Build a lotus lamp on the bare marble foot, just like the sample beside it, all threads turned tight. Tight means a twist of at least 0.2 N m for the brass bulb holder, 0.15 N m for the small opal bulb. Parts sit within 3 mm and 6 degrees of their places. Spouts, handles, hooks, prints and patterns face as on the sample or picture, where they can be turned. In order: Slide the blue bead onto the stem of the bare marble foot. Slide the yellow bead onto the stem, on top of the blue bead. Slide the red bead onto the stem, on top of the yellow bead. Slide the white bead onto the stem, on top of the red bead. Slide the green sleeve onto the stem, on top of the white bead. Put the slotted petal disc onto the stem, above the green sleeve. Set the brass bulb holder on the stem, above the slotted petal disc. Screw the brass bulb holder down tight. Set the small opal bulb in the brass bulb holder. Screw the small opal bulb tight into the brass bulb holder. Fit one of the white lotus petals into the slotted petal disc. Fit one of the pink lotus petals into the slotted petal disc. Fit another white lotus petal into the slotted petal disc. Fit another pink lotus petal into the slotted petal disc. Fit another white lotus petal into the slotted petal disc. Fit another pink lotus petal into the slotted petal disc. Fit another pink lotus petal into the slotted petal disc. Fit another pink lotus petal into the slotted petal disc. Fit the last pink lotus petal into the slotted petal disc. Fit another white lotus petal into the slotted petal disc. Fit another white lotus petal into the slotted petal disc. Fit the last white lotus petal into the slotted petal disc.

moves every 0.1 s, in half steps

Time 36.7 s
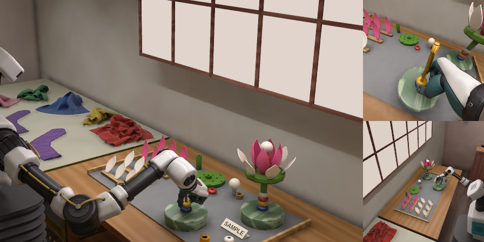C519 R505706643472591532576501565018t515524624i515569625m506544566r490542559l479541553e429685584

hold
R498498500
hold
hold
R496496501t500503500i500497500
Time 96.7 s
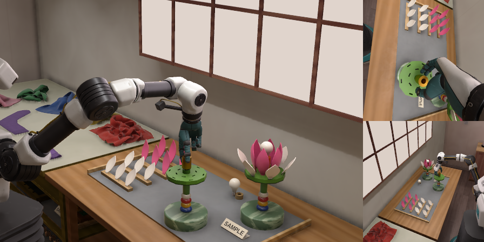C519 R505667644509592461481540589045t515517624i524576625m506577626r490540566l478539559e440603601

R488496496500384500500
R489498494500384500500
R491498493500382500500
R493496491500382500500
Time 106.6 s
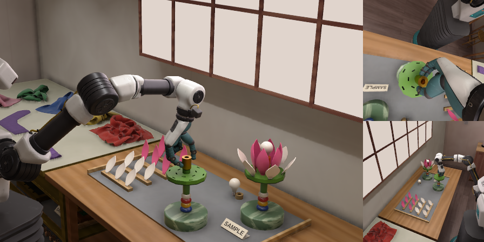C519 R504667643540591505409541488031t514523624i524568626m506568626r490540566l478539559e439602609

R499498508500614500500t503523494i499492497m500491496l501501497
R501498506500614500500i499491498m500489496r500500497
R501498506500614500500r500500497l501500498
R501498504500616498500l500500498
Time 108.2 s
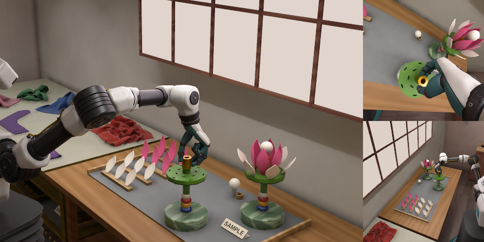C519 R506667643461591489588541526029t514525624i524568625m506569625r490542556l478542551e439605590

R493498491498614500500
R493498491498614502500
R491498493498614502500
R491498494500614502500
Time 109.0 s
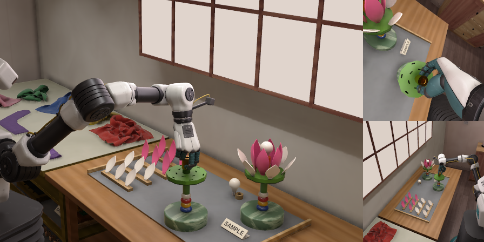C519 R505668643488591539529540413028t515525624i524568625m506569625r490542556l478542551e438602596

R488498500500614502500
R489498502500604500500
R492498501502584500500
R494498501502558500500t501520495m500490497
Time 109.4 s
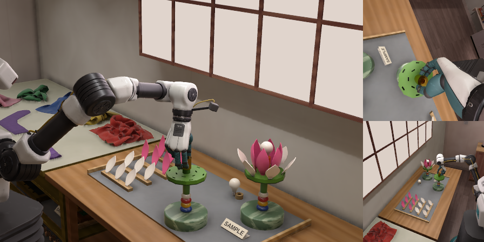C519 R505668643515592537466540415028t517525624i524568625m506568625r490543556l478542551e438600604

R496498499502528500500
hold
hold
R498496500t500517496i499492499m500492498
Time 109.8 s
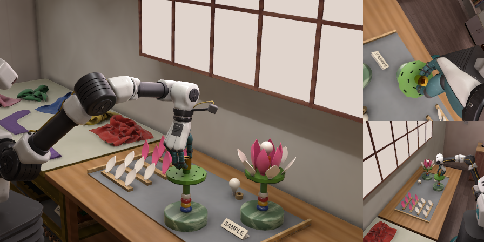C519 R505668643519592535455540420028t516525624i524568625m506568625r490543556l478542551e438601605

R498494500502496498500t500506498i500497499m500497499
R500494500502478498500t500499500i500501500m500501500
R500494498502454498500t500497500i500503500m500503500
R502494498502424498500t500495500i500504500m500505500
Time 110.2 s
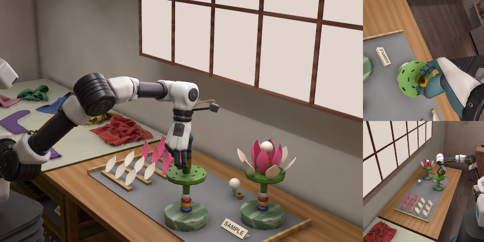C519 R505667643512591539472540413033t516522624i524570625m506570626r490543556l478542551e438601603

R504496499500402498500
R504496499500390500500i500502500
R504496501500386500500t500499500r500498503l501498502
R504496503500384500500m500501500r501497504l500499503
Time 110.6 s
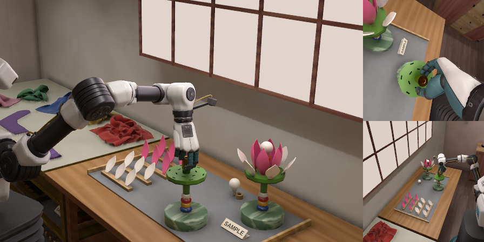C519 R505667643483591537538541417039t516519624i524573625m506573626r490542558l478541552e438602597

R503496505500384498500i500501500r500498506l501498506
R501496506500386498500
R501496506500384500500t499501500r500500503l500500503
R499498506500384500500r500500502l500500502
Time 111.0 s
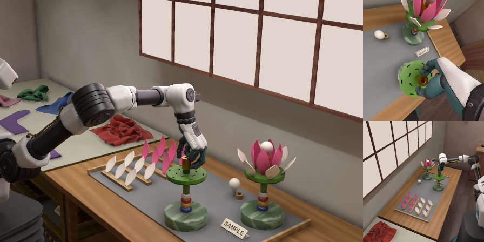C519 R505667643461591514585541468040t515519624i524574625m506574626r490540563l478540557e439604591

R499496506500386500500r500500502l500500502
R497496508500388498500r500500502
R495496507500390498500r500500502
R493496505500392500500
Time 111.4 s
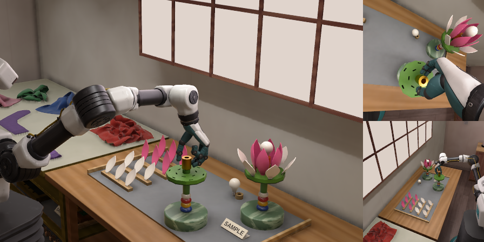C519 R505667643462591484584541535039t515520624i524574625m506574626r490540565l478539559e439605591

R491496505500394500500
R491496505500396500500
R491496503502396500500
R492496501502394500500
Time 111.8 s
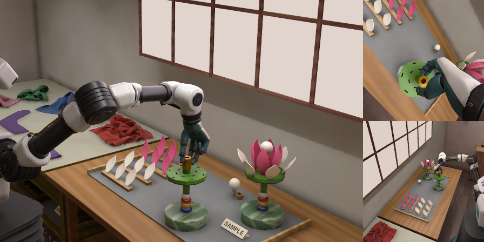C519 R505667644481591464542541581039t515520624i524574625m506574626r490540566l478539559e440604595

R490496500500392500500
R490496500500390498500
R488496498500388498500
R488496496500384500500
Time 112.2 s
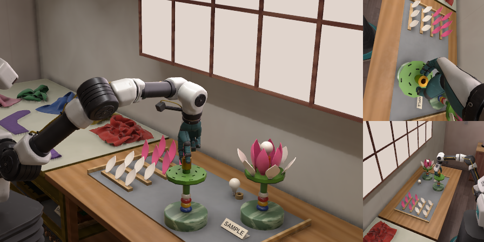C519 R505667643511591461476541588039t515520624i524574625m506574626r490540566l478539559e440603602

R489496494500384500500
R491496494500386500500
R491498493500386500500
R493498493500386500500
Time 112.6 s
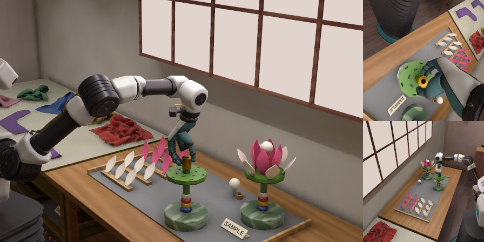C519 R505667643536591479421541546039t515520624i524574625m506574626r490540566l478539559e440602607

R495498493500386502500
R497496491500384500500
R497496491500384500500
R497496491500396500500
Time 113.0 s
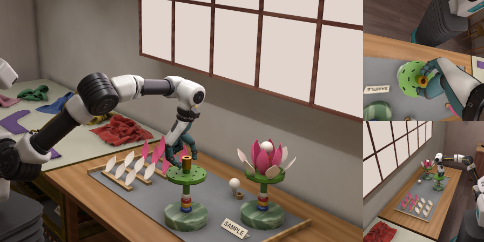C519 R505667643539591510412541477039t515520624i524574625m506574626r490540566l478539559e439602608

R497496493500416500500
R498496498500444500500
R498496500500472500500
R498496500
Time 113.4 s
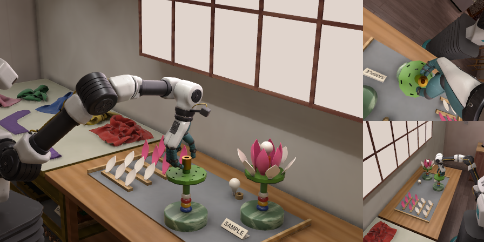C519 R505667643534591523424541449039t515520624i524574625m506574626r490540566l478539559e439601607

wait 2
Rt500505500i500495500m500495500
R496496499500504500500
R496498501500522500500i500495500m500495500
R495500503500544500500t500499500i500495500m500494500
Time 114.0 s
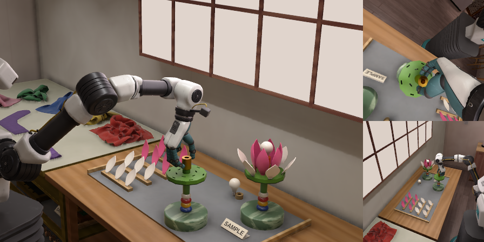C519 R505667643535591521422541453032t515523624i524570625m506570626r490540566l478539559e439601608

R495500505500576500500t501503499i500499499m500498499
R495500505500598500500t502511498i499496499m500495498r500500498l501500499
R497498508500612500500t502519495i499494498m500493497r500500497l501500497
R499498506500614500500t502521495i498492498m500491497
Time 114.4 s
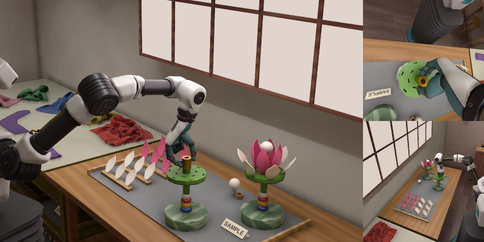C519 R505668643540591498409540505029t515524624i524568625m506569625r490540564l479540558e440602609

R499498506500614500500i499491498r500500497
R499498504500614498500m500490497r500500497l501500498
R501498504500616498500l501501498
R502498502498616498500t503519495r500500497l500501498
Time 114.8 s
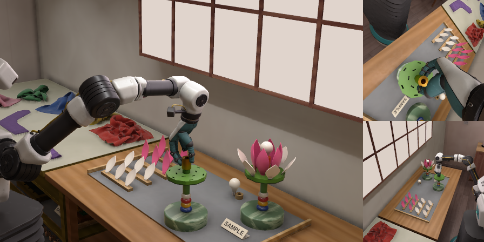C519 R505668644527592470439540568028t514525624i524567625m506569625r490540561l479540555e441603606

R504498503498614500500
R504498501498612500500r500501497l500500498
R504498499500612498500
R503498496498612498500r500501498l500501498
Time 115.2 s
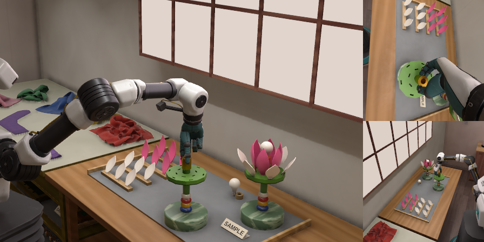C519 R505668644498592460503540592028t514525624i524568625m506569625r490541558l479540553e440604600

R503498496498608498500
R501498496498604500500
R501498494498604500500t503519495r500501499l500501499
R499498494498604502500
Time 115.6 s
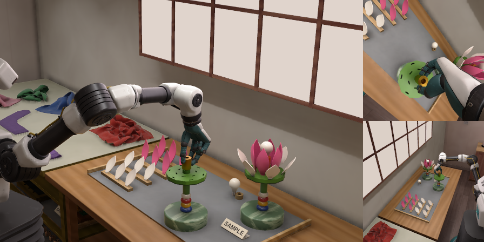C519 R506668643472592471562540567028t514525624i524568625m506569625r490541557l478542552e440605593

R499498494498606502500
R497498493498606500500r499502499
R495498491498610500500
R495498491498612502500
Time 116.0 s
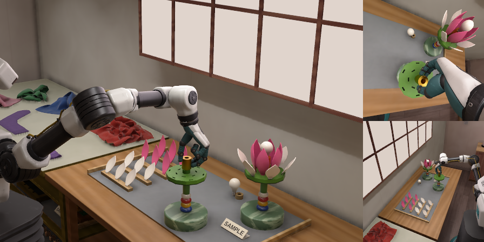C519 R506668643460592497591540510028t514525624i524568625m506569625r490543556l478542551e439606589

R493498491500616502500
R491498493498616502500
R491498493500616502500
R491498494500616502500
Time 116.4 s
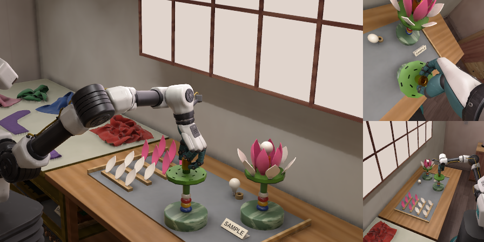C519 R505668643469592525572540443028t515525624i524568625m506569625r490543556l478542551e439604591

R488498496502616502500
R488498496500616502500
R488498498502616502500
R490498500502614500500
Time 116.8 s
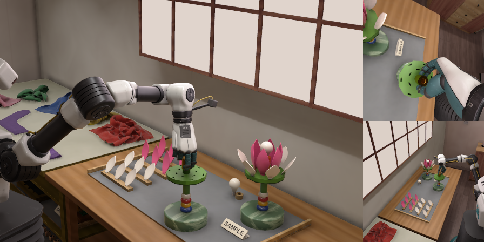C519 R505668643496592540511540409028t515525624i524568625m506569625r490543556l478542551e438601598

R490498500502604500500
R492498501502584500500
R494498501502556500500
R496498499502528500500
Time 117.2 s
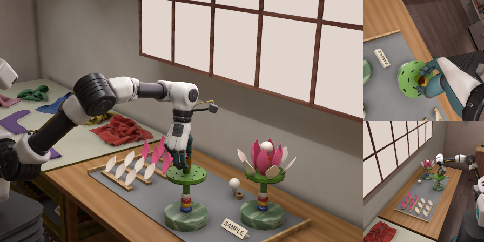C519 R505668643519592536459540418028t515525624i524568625m506569625r490543556l478542551e438601604

hold
hold
R498496500t502516496i498493498m500492497
R498494500502496500500t501506499i499497500m500497499
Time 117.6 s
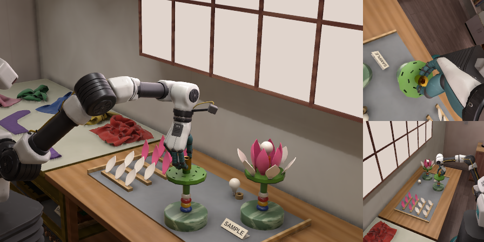C519 R505668643520592535455540420028t515525624i524568625m506569625r490543556l478542551e438601604

R498494498502476500500t500499500i500501500m500501500
R500494498500452498500t500497500i501503500m500503500
R502494498500420498500t500496500i500504500m500505500
R504496499502398498500i500503500
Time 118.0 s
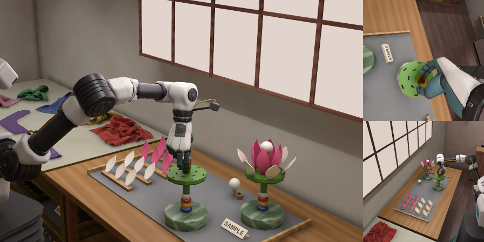C519 R505668643505592540488540409036t515521624i524572625m506572625r490543556l478542551e438601602

R504496499502384500500t500498500r500499501l500499501
R506496501500380500500i500501500r500499502l500500503
R504496503500382498500i500501500r500498506l500499504
R503496507500382498500r500499504l501498506
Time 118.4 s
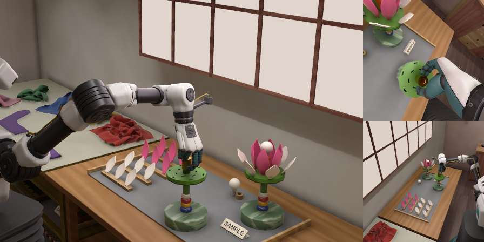C519 R505668643474591532557541429038t515520624i524573625m506574625r490542559l478541554e438603594

R501496506500382498500r500498506l501498503
R501496506500382500500r500499505l501499502
R499496506500384500500i499501500l500500502
R497496508500384500500
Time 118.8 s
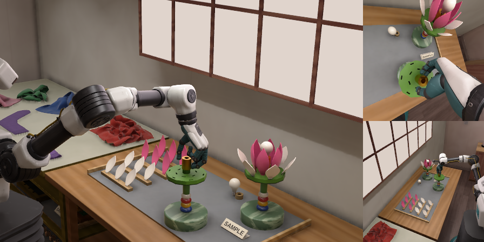C519 R505668643459591504591541490039t515520624i524574625m506574625r490540565l478540558e439605590

R495496507500386498500r500500501
R495496507500390498500r500500501
R493496505500394498500l501499501
R493496505500396500500
